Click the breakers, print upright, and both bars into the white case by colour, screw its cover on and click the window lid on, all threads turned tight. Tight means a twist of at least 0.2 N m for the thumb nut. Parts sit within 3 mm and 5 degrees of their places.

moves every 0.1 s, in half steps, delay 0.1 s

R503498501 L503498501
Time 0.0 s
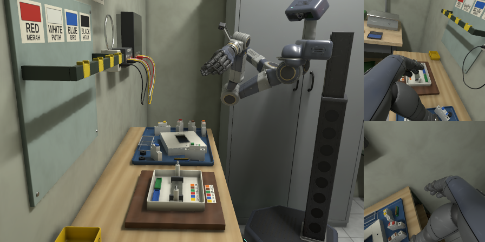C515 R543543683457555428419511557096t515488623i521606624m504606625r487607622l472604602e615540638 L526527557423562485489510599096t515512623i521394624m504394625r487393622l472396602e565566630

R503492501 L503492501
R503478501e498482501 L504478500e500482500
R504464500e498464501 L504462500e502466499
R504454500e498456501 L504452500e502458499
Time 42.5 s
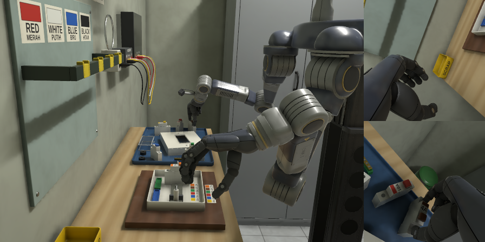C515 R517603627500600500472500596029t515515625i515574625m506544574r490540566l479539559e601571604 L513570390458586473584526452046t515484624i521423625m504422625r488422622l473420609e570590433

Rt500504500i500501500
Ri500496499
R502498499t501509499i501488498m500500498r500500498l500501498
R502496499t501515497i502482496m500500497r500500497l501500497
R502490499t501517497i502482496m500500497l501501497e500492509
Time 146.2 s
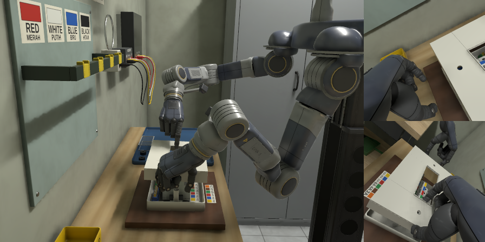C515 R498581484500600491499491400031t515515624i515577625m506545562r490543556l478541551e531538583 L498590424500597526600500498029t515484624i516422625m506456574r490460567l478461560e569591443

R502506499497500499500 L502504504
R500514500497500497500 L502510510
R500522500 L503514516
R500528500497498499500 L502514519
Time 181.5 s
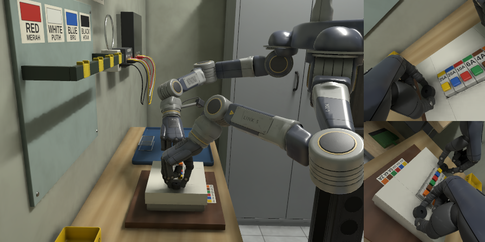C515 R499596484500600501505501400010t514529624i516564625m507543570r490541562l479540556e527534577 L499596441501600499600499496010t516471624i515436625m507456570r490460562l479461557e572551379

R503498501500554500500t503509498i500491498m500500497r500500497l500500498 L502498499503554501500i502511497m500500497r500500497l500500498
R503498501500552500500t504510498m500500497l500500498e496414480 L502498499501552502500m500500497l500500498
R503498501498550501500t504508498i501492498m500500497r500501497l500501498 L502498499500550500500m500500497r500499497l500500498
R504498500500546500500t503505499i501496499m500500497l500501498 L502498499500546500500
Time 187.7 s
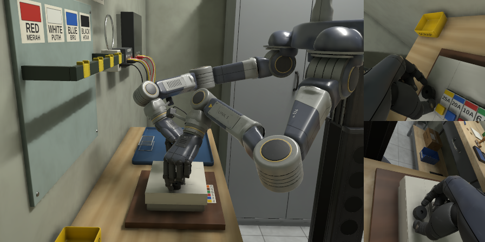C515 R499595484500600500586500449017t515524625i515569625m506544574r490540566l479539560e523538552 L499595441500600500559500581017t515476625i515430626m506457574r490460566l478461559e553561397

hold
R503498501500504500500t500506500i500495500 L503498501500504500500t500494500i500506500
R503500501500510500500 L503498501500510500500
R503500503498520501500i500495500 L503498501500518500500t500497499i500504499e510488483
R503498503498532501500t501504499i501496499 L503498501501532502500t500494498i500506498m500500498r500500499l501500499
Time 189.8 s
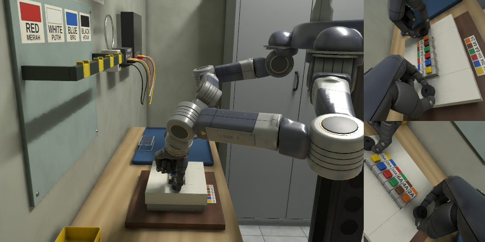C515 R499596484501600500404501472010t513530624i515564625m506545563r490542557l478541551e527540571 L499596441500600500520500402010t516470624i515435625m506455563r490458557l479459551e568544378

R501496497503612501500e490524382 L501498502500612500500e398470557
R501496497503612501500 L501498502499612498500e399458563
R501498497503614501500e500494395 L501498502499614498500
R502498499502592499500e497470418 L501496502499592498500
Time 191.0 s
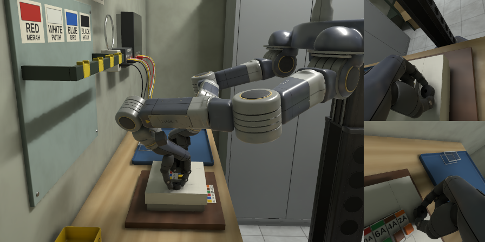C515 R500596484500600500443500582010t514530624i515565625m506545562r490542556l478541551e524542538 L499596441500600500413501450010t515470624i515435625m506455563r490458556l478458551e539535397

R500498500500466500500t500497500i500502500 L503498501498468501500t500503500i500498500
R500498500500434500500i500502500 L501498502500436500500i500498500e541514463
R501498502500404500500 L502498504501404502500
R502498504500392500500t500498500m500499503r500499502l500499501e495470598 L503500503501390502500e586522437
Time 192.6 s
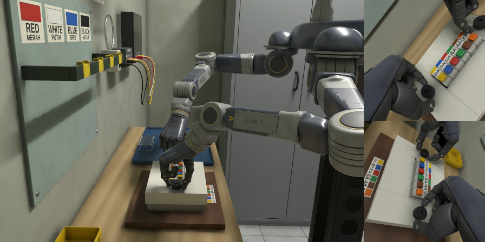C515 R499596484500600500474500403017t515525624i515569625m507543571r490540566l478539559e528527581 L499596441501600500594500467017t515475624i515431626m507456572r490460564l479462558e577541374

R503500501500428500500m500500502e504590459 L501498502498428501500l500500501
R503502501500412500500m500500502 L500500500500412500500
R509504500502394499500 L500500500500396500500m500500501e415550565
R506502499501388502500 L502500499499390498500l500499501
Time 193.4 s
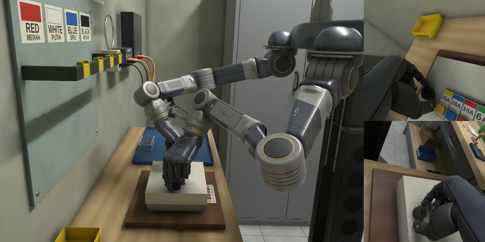C515 R499596483501600499585499447017t515525624i515569625m507543574r490540566l479539560e523540552 L498595441499600501560500580017t515476625i515431626m507456574r490460566l479461560e553559396

hold
R501500502501504502500t500504500i500496500 L501500502499504498500t500494500i500505500
R501500502501510502500i500495500 L501500502500510500500t501495499i501505499l500500499
R502500504500518500500t500504500i500495500 L501500502500518500500t501490498i501509498m500500498r500500498l500500498
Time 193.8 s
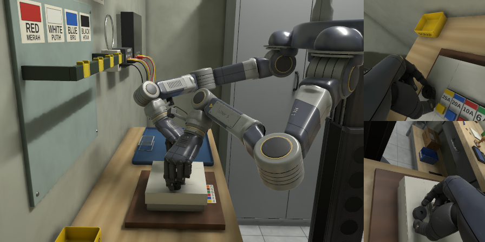C515 R499596483500600500585500448016t515525624i515569625m507543574r490540566l479539560e523540552 L499595441500600500559500580016t515475625i515432626m507456574r490460566l479461560e552559396

R503498501500532500500t500501500i500498500 L503498501500532500500t500497499i500502499m499500500r500500501l500501500
R503500501500566500500t501505499i501494499m500500499r500500499l500500499 L503498501500566500500t500494498i500505499m499500499r500500499l500500499e547474447
R502500504501596502500t501510497i501490497m500500497r500500497l501500497 L501498502500596500500t500490497i501509498m500500497r500499498l501500498
R503498503500602500500t501511497i501490497e531516596 L503498501500602500500t500488497i502511497r500500497e583454429
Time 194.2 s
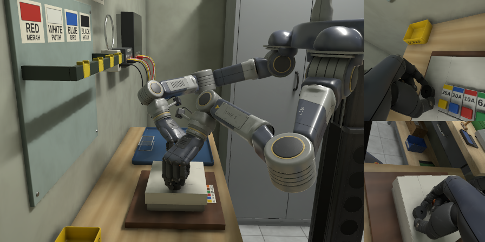C515 R499596483500600500566500425011t515528624i515565626m507543574r490540566l478539559e525543561 L499596441500600500581500559011t515472624i515435625m506456573r490460566l478461559e558556389

R503498503498600501500t502511498i502488497m500500497r500500497 L503496501501600502500m500500497r500500497l501499497
R503498501498592501500i502489497m500500497r500500497l501500497 L503496501503592501500m500500497r500500497
R503498501498580501500m500500497 L503498501502582499500m500500497r500500497l500500498e538444466
R503498501500574500500m500500497r500500497 L503498501502576499500m500500497r500500497l500500498e512424473
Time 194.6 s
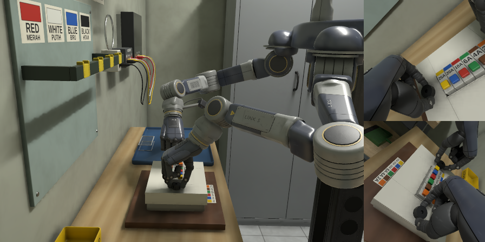C515 R499596484500600500497500400009t513529624i516564625m507543570r490540562l479539556e531545579 L499596441501600499599499489009t516470624i515436625m506456569r490460562l479460556e575546376

R504498500500574500500t504510497i501490497m500500497r500500497l500500498e505498511 L503498501503572501500
R504498500500572500500i501491497m500500497l500500498 L500498500501570502500m500500497r500499497l500499498
R504498500500570500500t504509498m500500497r500501498l500501498 L500496500501570502500
R504498500501574502500t503510497i501490497 L500498500502574499500
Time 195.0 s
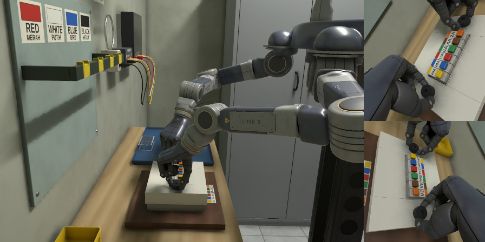C515 R499596484501600500444500417009t514529624i515564625m507543566r491540559l479539553e533544582 L499596441500600499578499437009t515470624i515436625m506456566r490460559l479460553e576533372

R504498498501580502500i501489497m500501498r499501499l500501499e486522454 L501498502502580499500m500499498r499499499l500499498e461520517
R504498498500586500500r499501499l500501499 L501496502500586500500
R502498499500596500500e480522415 L501498502500596500500e427516534
R502498499503606501500 L503498501502606499500r500499499
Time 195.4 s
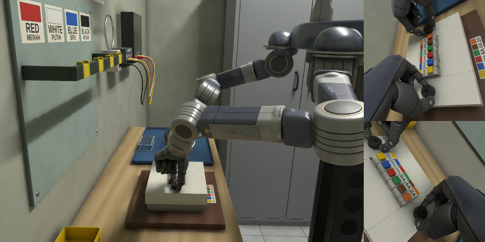C515 R499596484501600499407500463010t514530624i515564625m507544563r490541557l479541552e531549573 L499596441500600499529499404010t516470624i515436625m507455563r490458557l478459551e569537376

R502496499503612501500t504511497m500501499r500501499l500501499e487516384 L503498501502612499500e403494557
R502498499503612501500 L503498501499612498500
R502498499503606501500e500502395 L503498501498606501500e411478567
R504498498502598499500e482448414 L501498502500598500500
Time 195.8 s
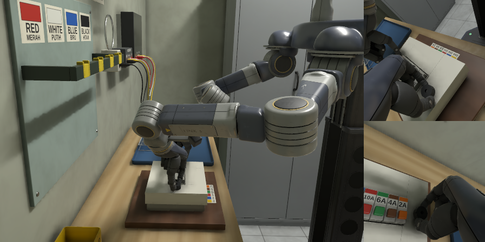C515 R499596484500600499410501543011t514529624i515563625m507545562r490542556l478542551e528554550 L499596441500600500449500414010t515470624i515435625m507455563r490458556l478458551e550536387

R502496499502572499500e476426440 L501496502499572498500
R502494499503536501500 L503496501500532500500
hold
L503496501498500501500
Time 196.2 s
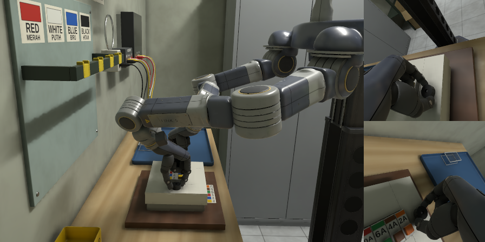C515 R499596484500600500444500583010t514529624i515564625m507545562r490542556l478542551e525545538 L499596441500600500413501451010t515470624i515435625m507455563r490458556l478458551e539533396

R500496500
L503498501500500500500
hold
hold
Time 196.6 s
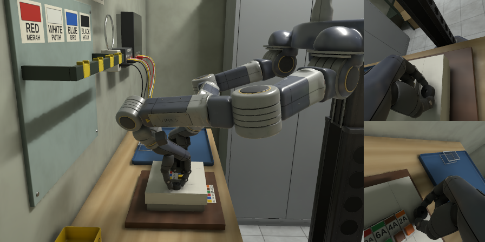C515 R500596484500600500444500583010t514530624i515564625m507545562r490542556l478542551e525545537 L499596441500600500413500451010t515470624i515435625m507455563r490458556l478458551e539533397

R500496500500496500500t503505499i501495499e494484502 L503498501500496500500t500495499i501506499
R502498499500490500500t501500500i500499500e492478508 L503498501500492500500t500501500i500501500
R502498499500480500500t500498500i500502500e491476515 L503498501500482500500t500501500i500498500
R500498500500466500500t500497500i500503500e488466523 L501498502500466500500t500503500i500497500
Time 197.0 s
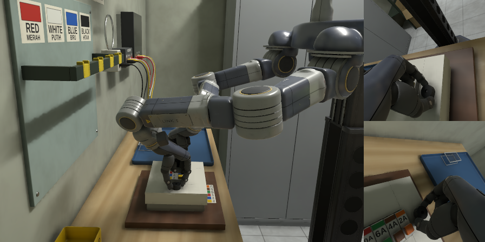C515 R499596484499600500442500581011t514529624i515565625m507545562r490542556l478542551e524542538 L499596441500600500414500449011t515471624i515435625m507455563r490458556l478458551e539533396

R501498502502434499500t500497500e485454550 L500498500498434501500
R502498504501404497500 L503500501498404501500
R504498505499392498500i500501500m500499505r500500503l500498504 L503498503501392502500e584522437
R503498503500390500500t501499500i500501500m500498507r500499504l500499503 L503498503501390502500e590512441
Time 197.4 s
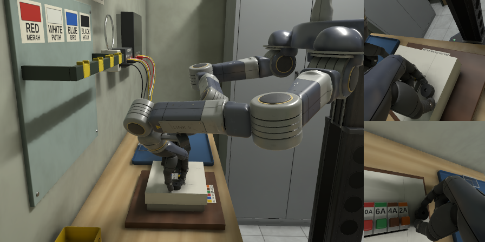C515 R499596483500600500410500544016t514526624i515568625m507545562r490542556l478542551e522534549 L499596441500600499448500414015t515474624i515431625m507455563r490458556l478458551e549536387

R503498503500388500500m499499508r500497505l501498506 L503498503500388500500
R501498502500392500500m499500506r500499505l500499503 L499498503501390502500e582490458
R499498503498408501500m499500505r500500504l500500503 L497498503501406502500i499498500e558466468
R499500503497424499500m500500502r500501503l500500502 L499498503500424500500e532452479
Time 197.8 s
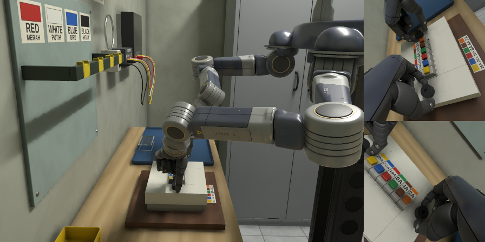C515 R500596484500600501407501463016t515525624i515569626m506544571r490540562l478540556e524529571 L499596441500600499529499404015t515474624i516432625m507455563r490458556l478458551e569537375

R500498500497432499500m500500502r500500502 L501500502500432500500t501501500i500501500m500501503r500501502l500501502
R500498500498436501500r500500502l501500501 L503500501500436500500t500502500i500501500m500501506r500501504l500501503e499436494
R501498502500440500500l501500501 L504498500500440500500i499500500r500503505l501502506
R499498503500444500500r500500501 L503498503500442500500i500499500r500501506l500500504
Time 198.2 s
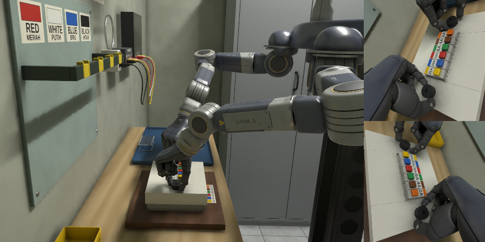C515 R500596484500600501440500420016t515525624i515569626m506543574r490540565l478540558e527523580 L499596441500600499575499433015t515474624i515432625m507456566r490459558l478459552e573525372

R498498501498444501500 L502498504502442499500i500499500m500500502l500500502
R500498500498438501500l500499501e505558502 L501498502500438500500m500500502r500499503l500500502
R502496499500434500500e506586489 L500498500499434503500m500500502r500500502
R504498500500432500500e507598471 L498498501499432503500m500500502r500500502
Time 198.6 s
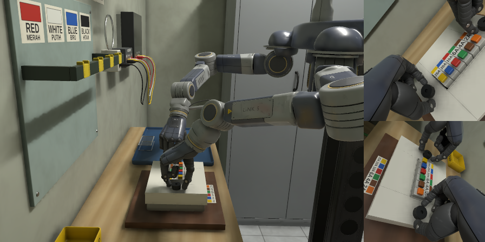C515 R499596484500600500481500402016t515525624i515569625m506543574r490540566l479539559e528528581 L499596441501600500596499472017t515475624i515431625m507456569r490460564l478460557e572527373

R504500500500420500500i500501500e498580446 L500498500500422500500m500500502l500500501
R505504502502402499500 L501498502500404500500m500500502
R507506501502390499500 L503500501499392498500m500500502l501500501e406554569
R504500498501388502500 L502500499499388498500m500500502
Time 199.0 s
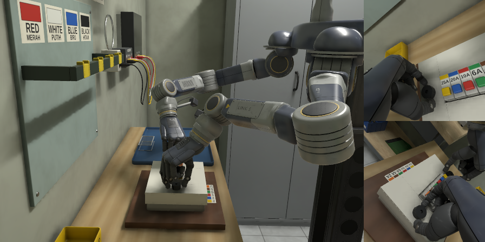C515 R499596484500600500541500409016t515525624i515568625m506543574r490540566l479539560e527544570 L499595441500600501595500533017t515476624i515431625m507457572r490460566l478460558e561539380

R502496499499414503500 L503500501497412499500
R502496499500458500500 L505500502497458499500l500501501
hold
hold
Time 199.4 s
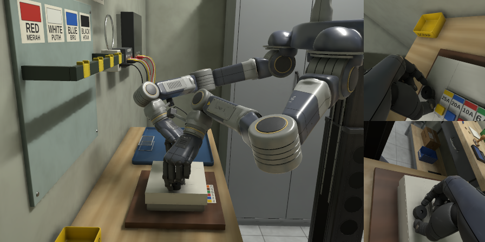C515 R499596483501600499586499448016t515525624i515569625m506543574r490540566l479539560e523540552 L499596441499600501559500581017t515476624i515431625m507457574r490460566l479460559e548548392

hold
R501500502501504502500t500503501i500495500 L501500502499504498500t500495500i500505500e496490500
R501500502501510502500 L501500502500510500500
R502498504500518500500t500504500i500495500 L501498502500518500500i500505500
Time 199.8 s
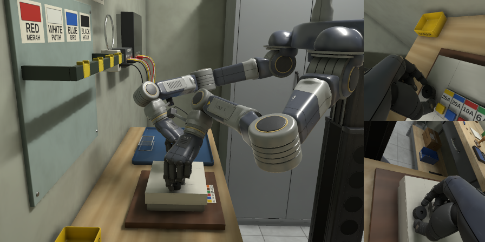C515 R499596483500600500585500448016t515526624i515568626m506543574r490540566l479539560e523540552 L499596441500600500560500580016t515475624i515431626m507457574r490460566l479461560e548547392

R503498503500532500500i500497499e504506535 L503498501500532500500t500499499i500502499
R503500503500566500500t501507498i501493498m500500498r500500498l500501498 L503498501500566500500t501494498i501506498m500500499r500500499l500499499e545468452
R503500503500596500500t501506498m500500497r500500497l501500497 L501498502500596500500t500490497i501510497m500500497r500500497l501500497
R503498503500602500500t502507498m500500497l501500497e530516594 L503498501501602502500t500490498l501499497e585448435
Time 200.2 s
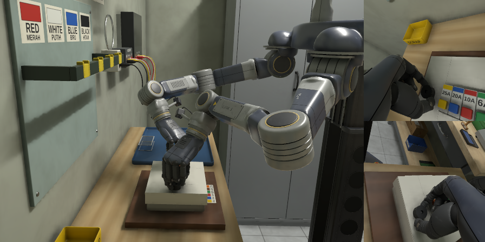C515 R499596484500600500566500425011t514528624i516564625m506543574r490540566l479539559e525542562 L499596441501600500581499559011t516472624i515436625m507457573r490460566l478461559e554543386

R503498501498600501500t503508498i501492498m500500497r500500497l501501497 L503498501501600502500t499490498m500500497r500500497
R503496501498590501500t504509498i501491498m500500497r500500497l501500497 L503498501500590500500t499490498i501509498m500500497r500500497l501500498
R503496501498578501500t504510498i501491498m500500497l500500498 L503498501502578499500m500500497l500500498e534436479
R503498501500572500500i501490497m500500497r500500497l500500498e508488523 L503498501503572501500i502510497m500500497r500500497l500500498e513416490
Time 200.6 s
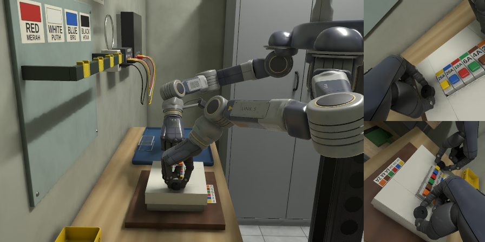C515 R499596484500600500498500400010t513529624i516564625m506544570r490540562l479540555e531544579 L499596441501600499599499489009t516470624i515436625m507456570r490460562l479460556e569532374

R503498501500566500500t503511498i501489497m500500497l500500498 L502498499503566501500m500500497l500500498
R503498501500558500500t503511497m500500497r500501497l500501498 L502498499501558502500m500500497r500499497l500499498
R503498501501554502500 L500498500501552502500
R504498500501552502500m500500497l500501499e497506493 L500498500500550500500m500499497r500499498l500499498e496520500
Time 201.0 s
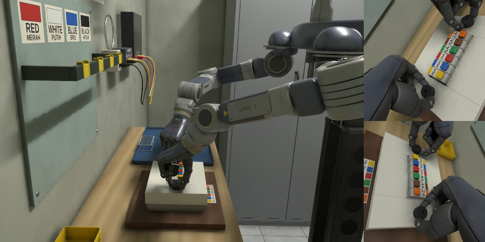C515 R499596484501600500450500413010t514529624i516564625m506544566r490540559l479540553e532542583 L499596441500600499582500442009t516470624i516436625m507456566r490460559l479460553e571516373

R502498499500556500500i501490497m500501498r499501499l500501499 L500498500500556500500
R502498499502568499500 L500498500502568499500r500499498l500499498
R502498499500578500500 L500498500502578499500e470560515
R502498499500590500500i502489497r500501499l500501499 L500498500500590500500
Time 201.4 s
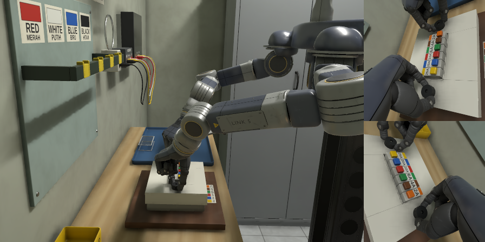C515 R499596484500600500417500443010t514530624i515564625m506545563r490542557l478541552e531546578 L499596441500600499549500413010t516470624i516436625m507455563r490459557l478459551e570526373

R502498499502602499500e479522402 L501498502500602500500t498492497r499499500e424528542
R502498499502610499500 L501498502500610500500
R502496499503612501500e493516383 L503498501499612498500e402500566
R502496499503610501500t505512497i501490497r500501499 L503498501499610498500
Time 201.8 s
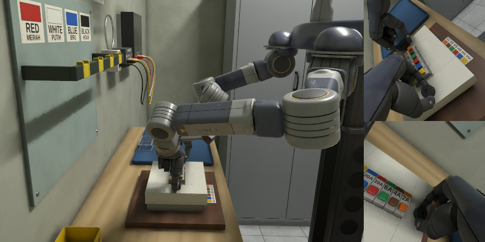C515 R499596484501600499401501515010t513529624i516563625m506545563r490542556l478542551e528552559 L499596441499600500477500403010t516470624i516436625m507455563r490458556l478458551e556532381

R504498498502604499500e492474405 L501496502499604498500e418486573
R504498500502586499500e478430429 L501496502499586498500
R502496499503548501500 L501496502499548498500
R500496500500516500500e495480485 L501496502498516501500
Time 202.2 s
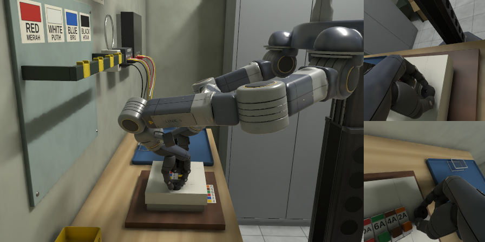C515 R500596484500600500438500579010t514530624i515564625m506545563r490543555l478542550e526546539 L499596441500600501416500445010t515470623i516436625m507455563r490457556l478458551e540530395

hold
hold
R500496500500496500500t503507498i501493498 L501498502499496498500t499495499i501507498
R502496499500490500500t501502500i500498500e494484507 L503498501499490498500t500499500i500502500
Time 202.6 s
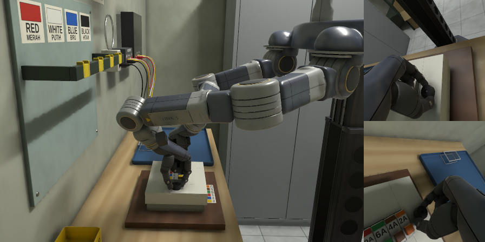C515 R500596484500600500444500583010t514530624i515564625m506545563r490543555l478542550e525544538 L499596441500600500413500451010t515470623i516436625m507455563r490457556l478458551e538529397

R502498499501482497500t500499500i500501500e490470511 L503498501500480500500t500501500i500499500
R500498500501468497500t500497500i500502500e487462521 L501498502500468500500t500502500i500498500
R501498502500434500500t500496500i500503500e485454550 L501498502498436501500
R502498504500404500500 L503498501498404501500
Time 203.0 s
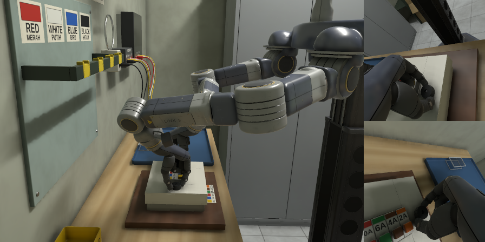C515 R499596484500600500432500574013t514528624i515566626m506545563r490543555l478542550e523539540 L499596441501600500421501439012t515472624i516433625m507455563r490457556l478458551e541530394

R504500505502392499500m500499503r500499502l500499501 L503498501500390500500e582512434
R503498503500388500500t501499500m500500506r500498506l501497503 L503498503501388502500e589500438
R503498503499388498500m500498507r500499504l500499504 L503498501501388502500
R502500504499392498500m500500507r500499503l500499503 L499498503501392502500e576474458
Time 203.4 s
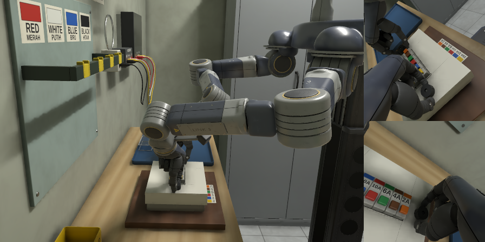C515 R499596483500600501400500503016t514525624i515569626m506544566r490542558l478541552e522531560 L499596441501600499488499401013t515473624i516434625m507455563r490457556l478458551e558532380

R499498503498410501500m500500505r500498504l500501504 L497498503501410502500
R499498503498430501500m500500502l501499505 L499498503500428500500e520438487
R500498500499438498500m500500502 L500500500500436500500t500501500i500499500m500500502r500501501l500501501e498416501
R500498500499442498500r500500502 L503500501500442500500i500499500
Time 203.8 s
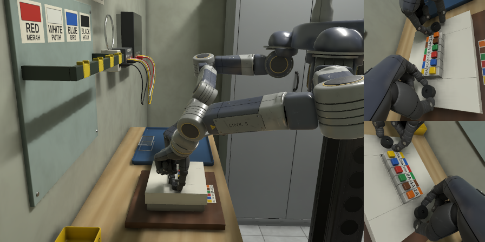C515 R500596484500600501421500438016t515525624i515569626m507543573r490540563l478540557e526527577 L498596441500600500554500416014t515473624i516433625m507455563r490457556l478458551e570523373

R501498502498450501500 L503498503501450502500t500501500m500501505r500500502l501501503
R501500502498456501500 L503498503500456500500t500502500m500501505r500500502l501501503e484458513
R499498503500458500500r500501501 L504498505502458499500t500502501m499500506r500501506e501510497
R501498502500458500500 L501498502500456500500i499499500m499500505r500501504l500501505
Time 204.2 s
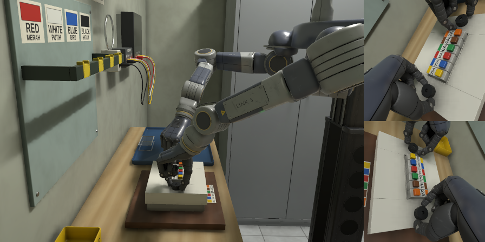C515 R499596484500600500451500413016t515525624i515569626m507543574r490539565l479539559e528523580 L499596441500600499582499443015t515474624i516432625m507456568r490458558l478460553e567507376

R503498501498456501500 L500498500500454500500m500501503
R504498498498448501500e506562498 L500498500500446500500m500500502r500500502l501501504
R502498499500438500500e505584482 L501498502498438501500m500500502r500500502l501500502
R503500501500432500500e505588465 L499498503499434503500r500500502
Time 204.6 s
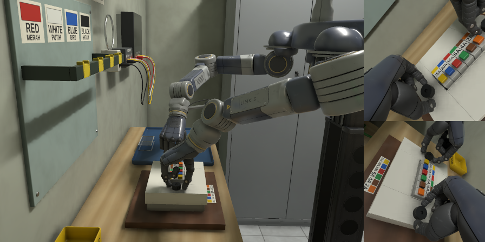C515 R499596484500600500484500401016t515525624i515568626m507543574r490540566l479539559e529530581 L499596441501600500597499476016t515475625i515431625m506457572r490459563l478461558e568517374

R503502503501420502500i500502499e494566441 L501498502500420500500r500500502l500500501
R507504501503400501500 L502498499500402500500
R506504499503388501500i500503500 L502500499498392501500e408556568
R504500498500388500500 L501500502497390499500
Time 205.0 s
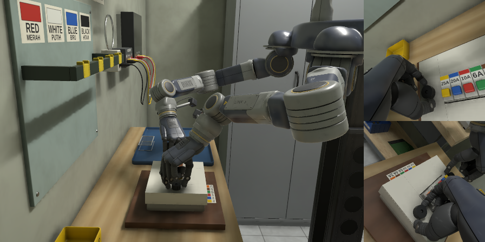C515 R499596484500600500544500410016t515525624i515568625m507543574r490540566l479539559e527544569 L499595441500600501593500537017t515475625i515431625m506457574r490459565l479461560e557530380

R502496499500422500500 L503500503499422498500
R503496501501468502500i500499500 L505500502499468498500e476512526
L505498502497492499500
hold
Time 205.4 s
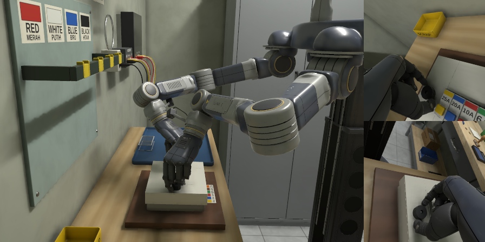C515 R499596483500600499586499448017t515525624i515570625m507543574r490540566l479539559e523540552 L499596441500600501559500581017t515475625i515431625m506457574r490459566l478461560e545538391

R501498502
hold
hold
R501500502500504500500t500504500i500496500 L501498502500504500500t500494500i500505500
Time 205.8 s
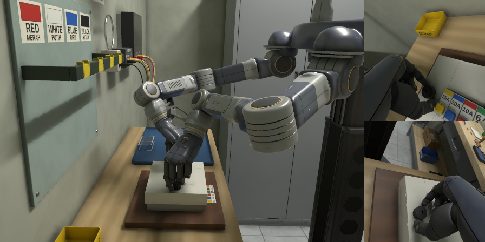C515 R499596484500600500586500448017t515525624i515569625m507543574r490540566l479539559e523540552 L499596441500600500558500581017t515475625i515431625m506457574r490459566l478461560e545538392

R503498503500508500500 L501498502500510500500
R503498503500518500500i500496500 L501498502500520500500i500505500
R501500502500534500500t501500500i500499500e504504533 L500498500500534500500t500497499i500502499
R501500502500564500500t501504499i501496499m500500499r500500499 L500498500501564502500t501493498i501505498m500500499r500500499l501500498e546468454
